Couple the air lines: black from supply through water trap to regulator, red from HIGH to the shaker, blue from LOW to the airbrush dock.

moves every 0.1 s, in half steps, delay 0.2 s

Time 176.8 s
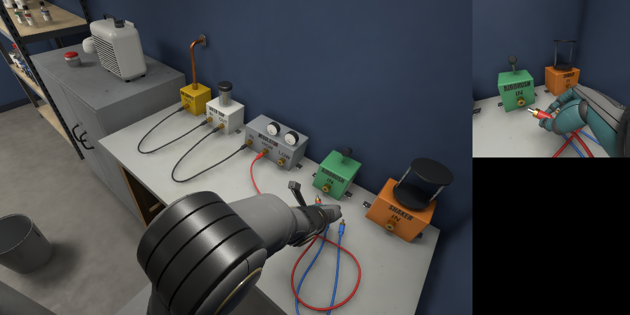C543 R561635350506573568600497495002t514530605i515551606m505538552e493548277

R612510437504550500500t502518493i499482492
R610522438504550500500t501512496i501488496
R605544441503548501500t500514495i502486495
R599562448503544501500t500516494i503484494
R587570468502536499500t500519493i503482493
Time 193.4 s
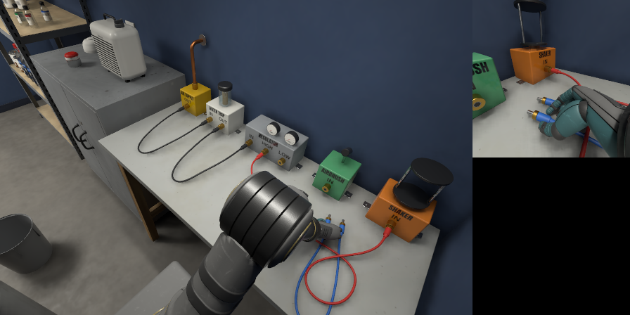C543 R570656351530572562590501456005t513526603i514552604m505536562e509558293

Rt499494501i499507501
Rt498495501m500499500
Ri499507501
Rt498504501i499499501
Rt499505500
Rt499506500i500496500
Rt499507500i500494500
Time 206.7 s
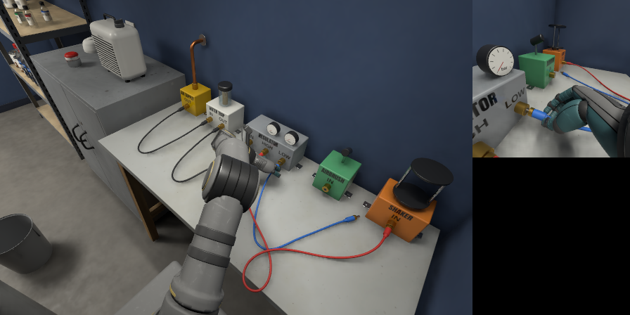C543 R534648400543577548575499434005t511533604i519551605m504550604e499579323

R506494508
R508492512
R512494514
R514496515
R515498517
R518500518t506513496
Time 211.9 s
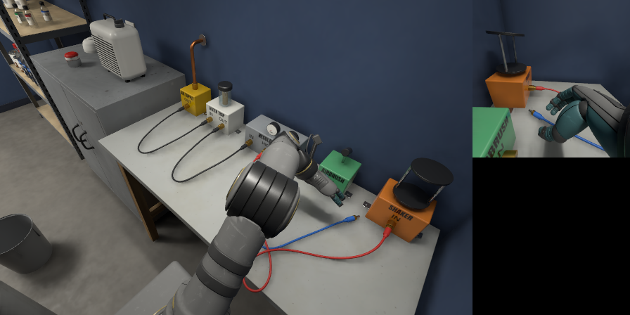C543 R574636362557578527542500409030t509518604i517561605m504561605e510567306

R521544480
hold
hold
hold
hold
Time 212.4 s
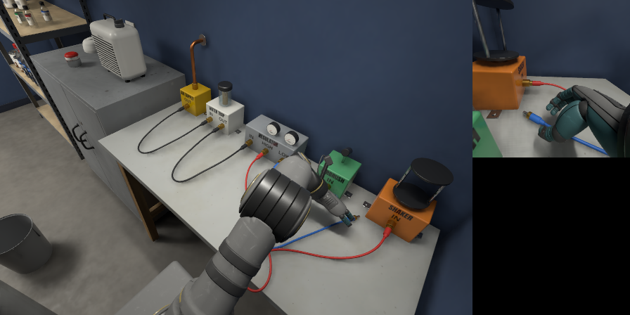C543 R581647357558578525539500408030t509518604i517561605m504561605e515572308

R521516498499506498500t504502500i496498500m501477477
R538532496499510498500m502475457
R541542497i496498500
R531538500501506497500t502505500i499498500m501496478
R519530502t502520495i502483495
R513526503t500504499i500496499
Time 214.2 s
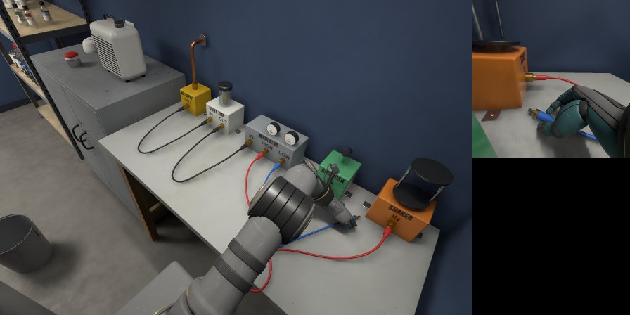C543 R588656356560577521534500406009t514524605i513555606m505536563e519580312

Rt499506499i501492499
hold
Rt500513496i502486495m500500498
Rt501520492i503479491m500500497
R496502497t501523490i503478489
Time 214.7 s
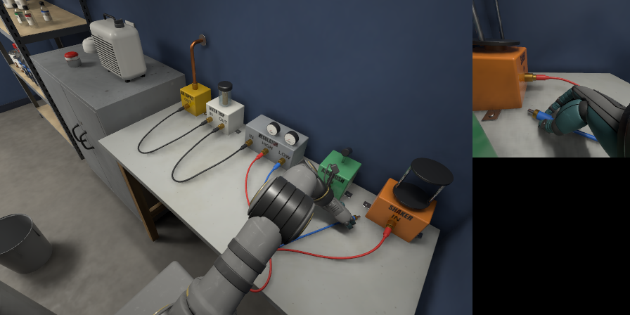C543 R588656356560577521534500406004t514527605i514551607m505536563e519580312

R491498487t501524490i503477489m500500497
R483494479m500500497
R479490475t501520493i501480492
R480480479t502514496i501486495m500500497
R487466482t502512496i501488496
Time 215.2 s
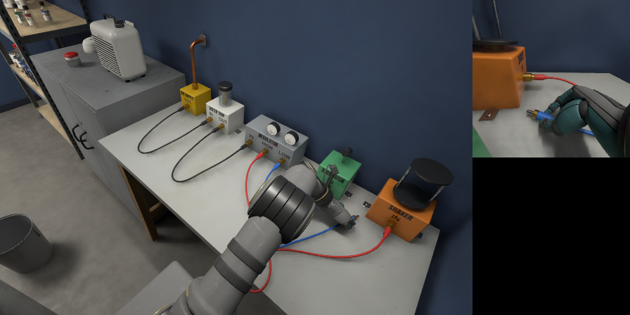C543 R587656355560577522534500406002t513528605i515549606m505537558e519579311

R492450488m500500497
R496440493t502512496
R499448498m500500498
R500466500
hold
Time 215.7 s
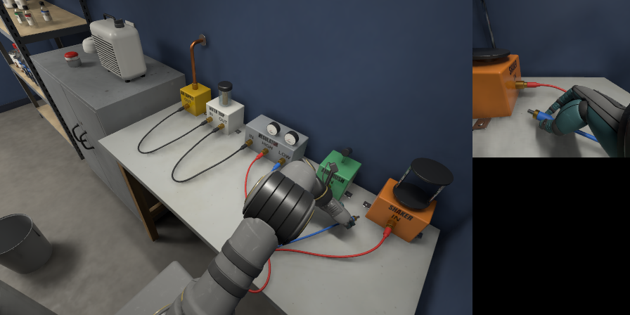C543 R584649352560577522534500406003t513528605i513550606m505537555e516572307

Ri502488496m500501499
hold
hold
R481500507502484499500
R461500515503468496500
R442500522504454496500
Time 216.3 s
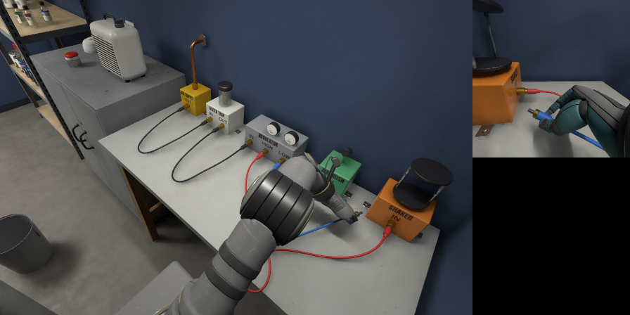C543 R584645352560577521534500406003t514528605i513550606m505538553e515570306

R437500525505450493500
R437502527505448493500t501515495i502486495
R437502527504450494500t502517494i503484494
R437506527504450494500t502519493i503482493
R442512527504450494500t503521492i504480491
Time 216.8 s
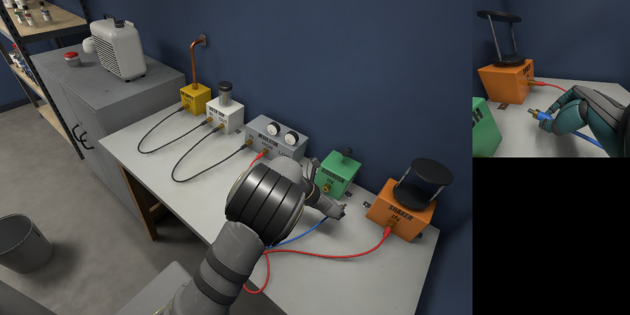C543 R574645357555574540559500419003t514528605i513550606m505538553e509563302

R458520532504458494500t502518494i503482493
R478524536503466496500t501512496i502488496m500500499
R493518530
R500510518500490500500
hold
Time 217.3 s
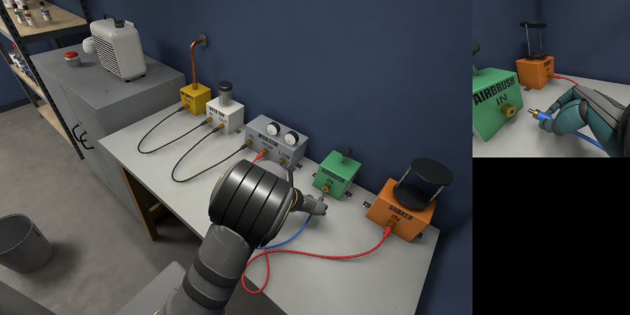C543 R564647364542570557581499441003t514528605i513550606m505538553e505560300

hold
R502500499
hold
R506500504502500499500
R515500513
R521500519
R521500519501500497500
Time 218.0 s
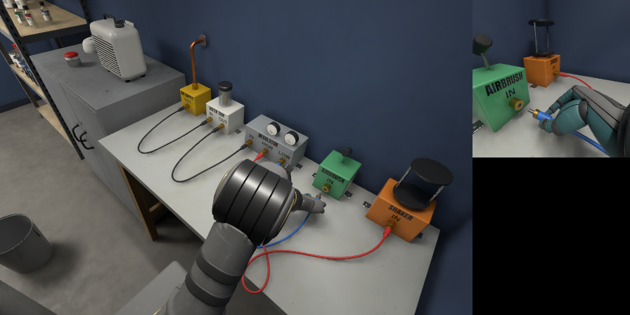C543 R563649366540570559584498445003t514528605i513550606m505538552e506560301

R514500515
hold
hold
hold
hold
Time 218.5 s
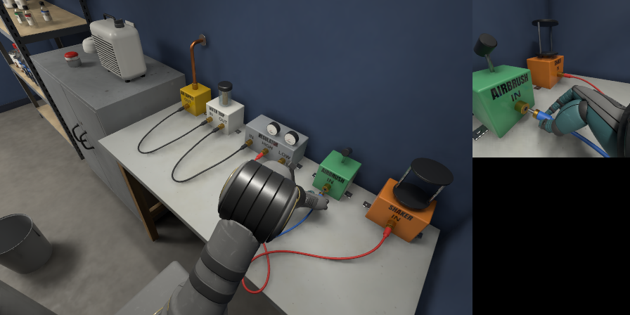C543 R567649369541569559584498445003t514528605i513550606m505538552e508563303

R505498502
R507498505503498501500
R511500508
R508500507
R507502505
R505504502
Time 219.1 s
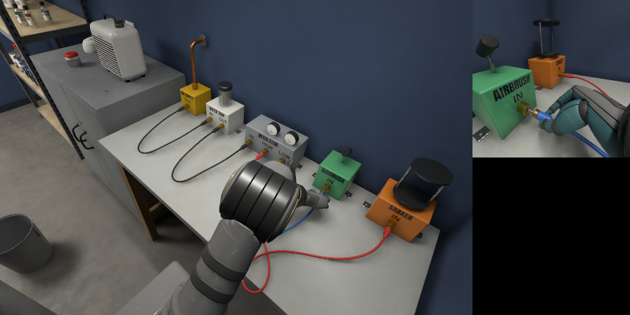C543 R568649371540569560584498446003t514528605i513550606m505538552e508563303

R506504499
R506506499
R505506497
R505504497
R503498501496506504500
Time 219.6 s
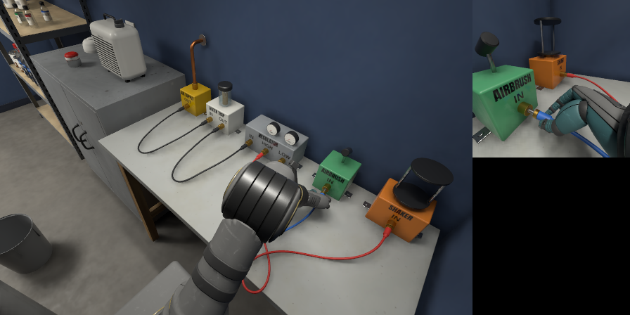C543 R569649371540569560584499446003t514528605i513550606m505538552e509564303

R502494504492510506500
R498490505489514510500
R496488506488514513500
R497488508488516513500
R498490510490514512500
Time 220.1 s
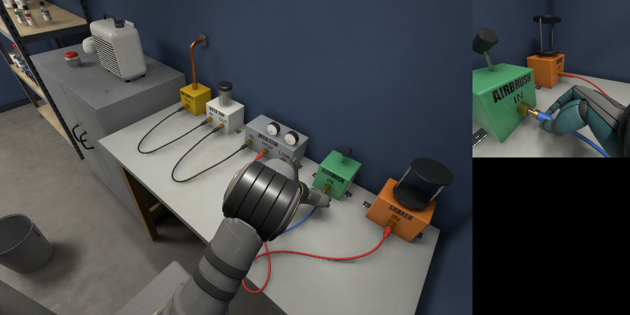C543 R569649371541573555581499441003t513528605i513550606m505538552e509564304

R499494507493510508500t502514496i502487496
R498496505t503516495i503485495
Rt503518494i503483493
Rt504519493i504480492
Rt504521492i504478490
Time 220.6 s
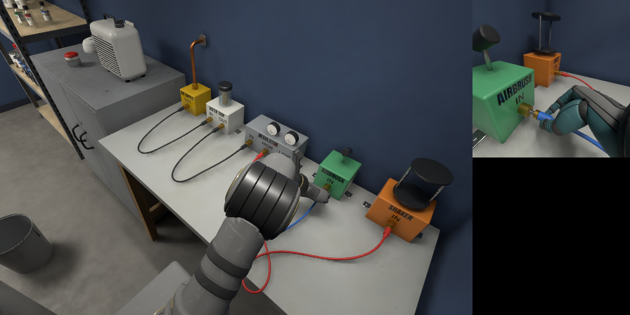C543 R568648372540578548576501435003t513529605i513550606m505538552e510566305

Rt504523490i505477489
R504498503t504527487i506472486
R507498505t504529486
R509498509i506472485
R510498511i506471485
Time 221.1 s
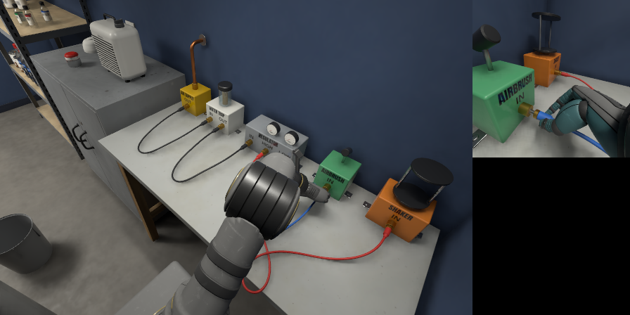C543 R568648372540578548576501435002t514529605i513550606m505538552e510566305

R510500511
hold
R505500506
hold
hold
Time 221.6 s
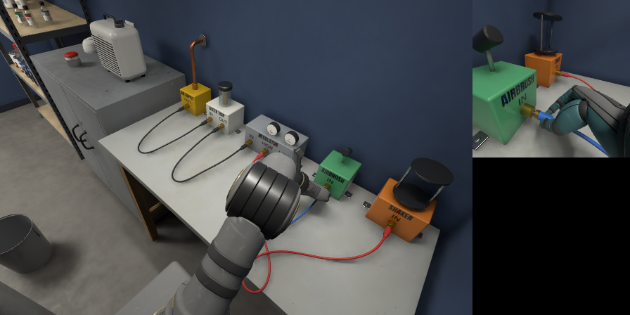C543 R569648373540578548576501435002t513529604i513550606m505538552e510567306

R504500503t503515495i503484494
R503500501t501500500i500499500
R495500494503500496500t500499500i500501500
R488500486504502494500t500499500i500501500
R487500484t500499499i500501499
Rt500498499i500502499
Rt500492499i500508499m500499504
Ri500507500
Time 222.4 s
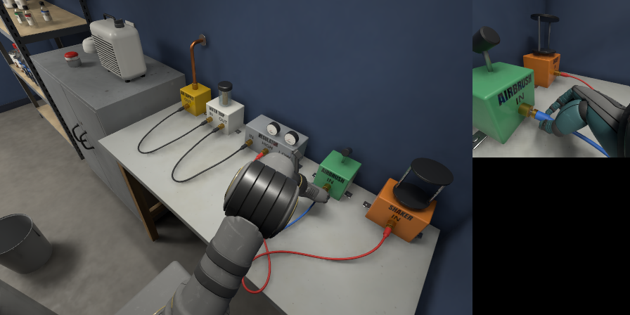C543 R568648372542577549576500435006t513527605i513552606m505538552e509565306

Rt500495500i500504500m500499507
Rt500499501m500499506
Rt500499501i505501500m499496507
Rm499500510
Rt500499500m499506514
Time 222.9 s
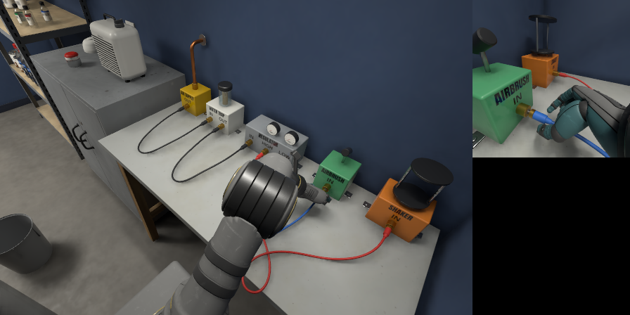C543 R567648371543576549576500435015t513520604i513559605m505536559e509565305

Rm499507515
Rm500510515
Rm500512513
Rm500512512
Rm499510510
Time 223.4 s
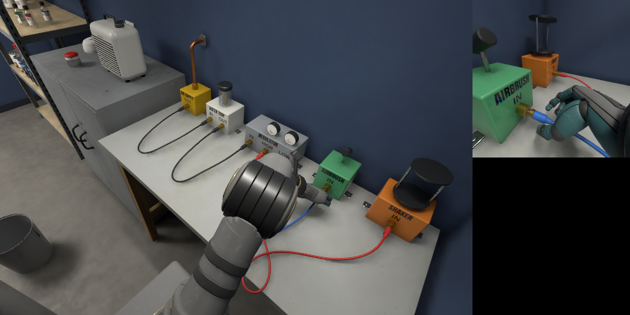C543 R567648371543576549576500435019t512519605i518560605m504541578e509565305

Rm499506508
Rm500505507
Rm500505507
Rm500505506
Rm500505506
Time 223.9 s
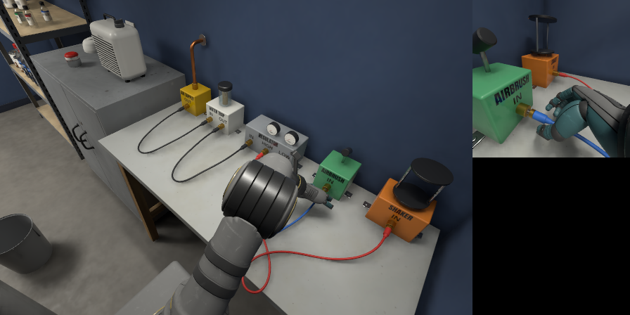C543 R567648371543576549576500435026t512519605i518560606m504555594e509565305

Rm500506506
Rm500502502
R499504498501502502500m500502502
R499506498m500502502
hold
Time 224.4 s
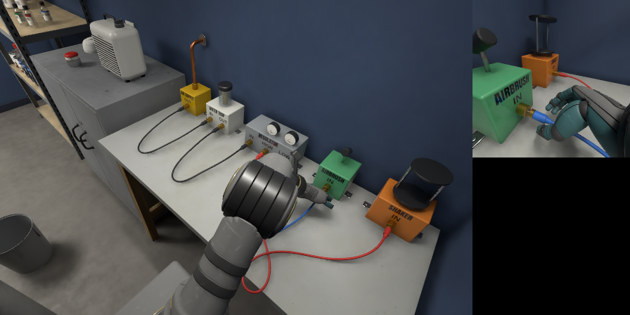C543 R567648371543576549576500435030t512519605i518560605m504563603e509565305

R500502500m500502501
hold
hold
Rt500508501i500495501m500495501
Rt501510500i501492499m499493500
Rt501511499i501491498m499493499
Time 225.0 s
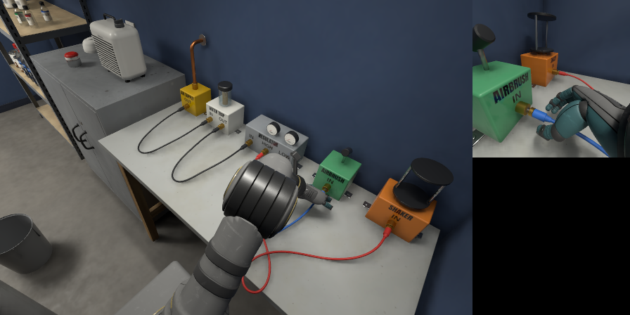C543 R567648371542576548575500434031t512519605i518560606m504565605e509565306

Rt502513498i500490498m500492498
Rt502513497i499492498m500492498
Rt502515496i499492498m501493499
Rt501515495m500493499
Rt501515495m500493498
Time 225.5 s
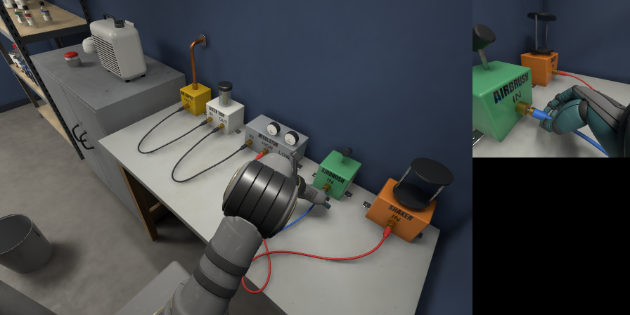C543 R567648371542576549575500434010t513530605i519552605m503553604e509565306

Rt501515495m500493498
Rt501515495m501492497
hold
hold
R504496503
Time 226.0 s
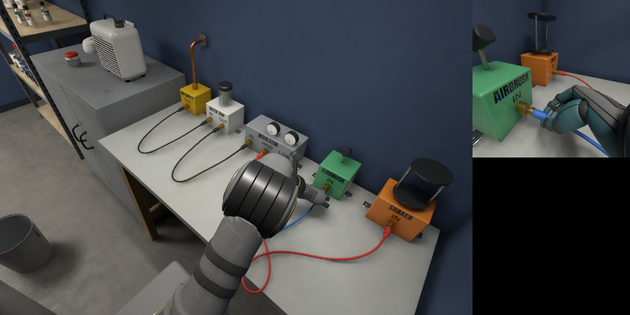C543 R567648371542576549575500434007t512531605i519552605m503549604e509565306

R508494507
R510492511
R513494512
R514496515
R515498517
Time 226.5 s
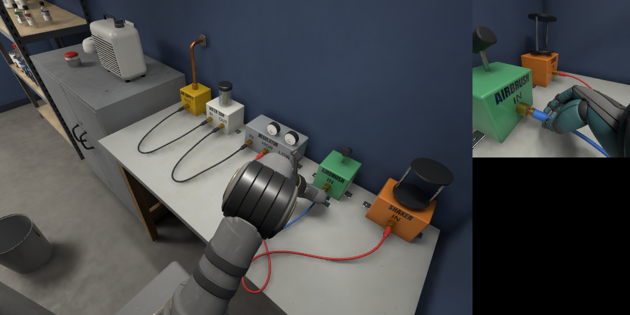C543 R567648372542577548575500434005t509532604i519551605m504548603e509565306

R516500519t506514496i499494498
R516500519t508513496
R517502521500500500500t508514496m500495498
R518502522i500494498
hold
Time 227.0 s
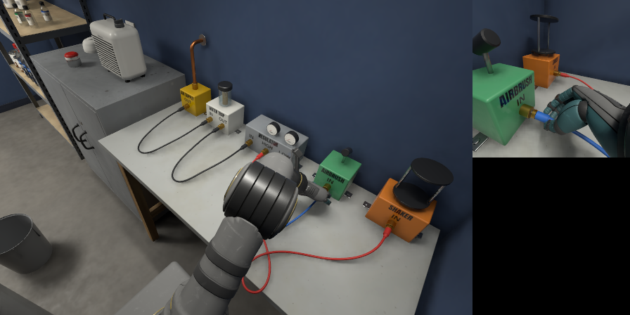C543 R568647373542577548575500434005t505531604i518550604m504549604e509566306

R513502516
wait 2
R509502509
R504502504
R501502497
R497500495
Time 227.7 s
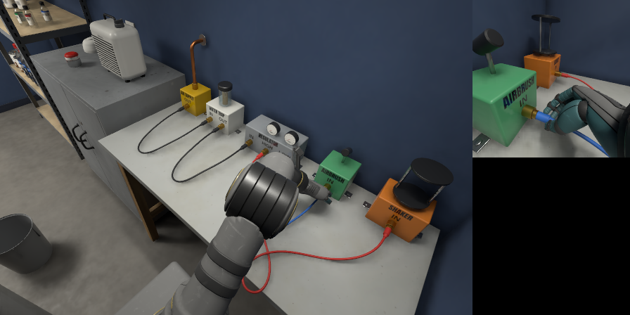C543 R569647374542577547575500433005t503532604i519550604m503550603e510567307

R497500495
hold
Rm500495498
hold
Rm500496498
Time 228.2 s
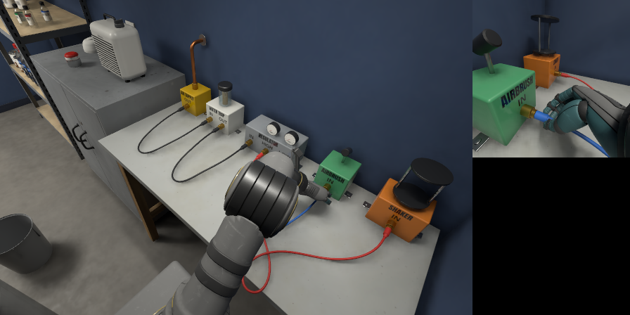C543 R568647373542577548575500434005t506532604i519550605m503550604e509566306

Rt506514496
Rt502492500i500505500m500505499
Rt503493500i499505500
Rt504495500i498505500m501505499
R502500499t502492500i499505500m500505500
Rt500490500i500505500m500507501
Rt499492500i500506501m500506502
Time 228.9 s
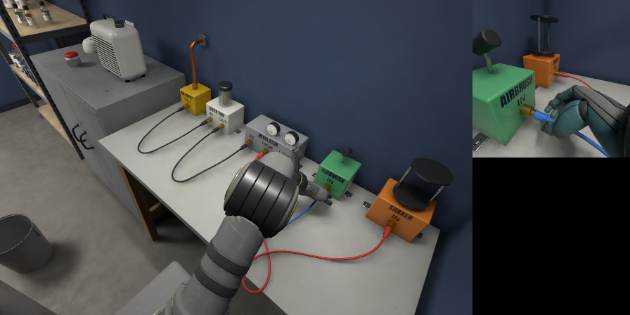C543 R568647373542577548575500434016t509526604i518555605m503555603e509566306

hold
Rt500499500
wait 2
R498474496
R492448493
R480418479
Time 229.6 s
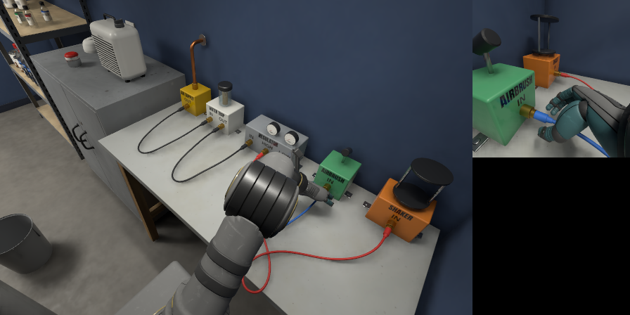C543 R568647373542577548575500434030t509518604i518561606m503561605e509566306

R469404464
R456400448
R447402439
R443406435
R440408434
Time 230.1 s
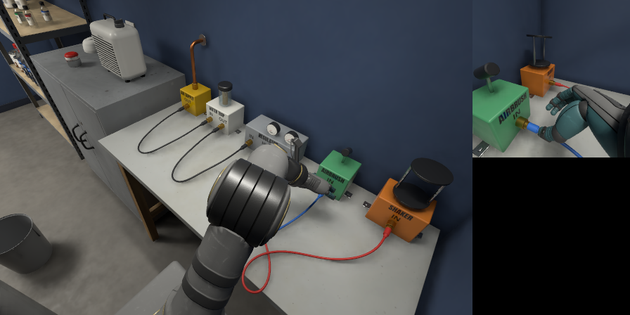C543 R564633368542577548575500434030t509518604i518561606m503561605e503557298

R441408431
R443412435
R459438454
R479466475
R494488492
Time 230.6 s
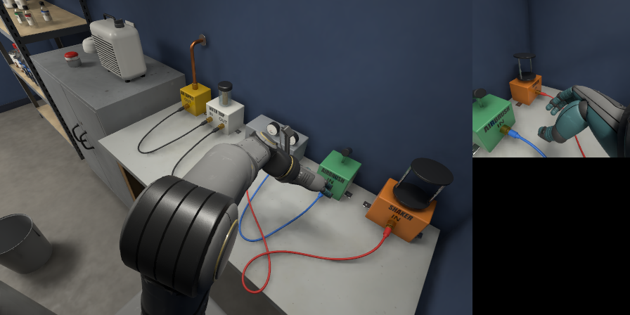C543 R552614355542576548575500434030t509518604i518561606m503561605e486548281

hold
hold
hold
hold
hold
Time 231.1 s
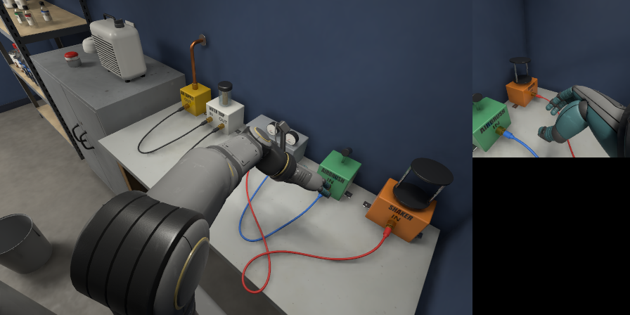C543 R549609352542577548575500434030t509518604i518561606m503561605e482547277

R503500501
hold
hold
hold
hold
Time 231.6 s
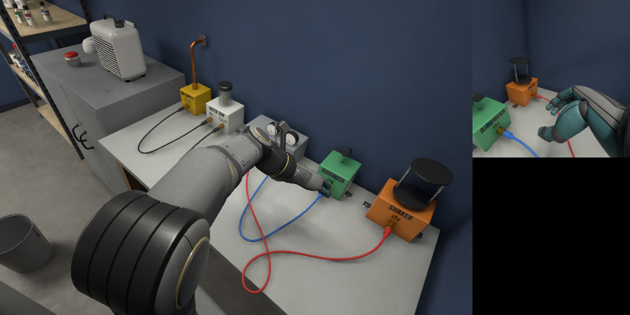C543 R549609352542577548575500434030t509518604i518561606m503561605e482547277

done
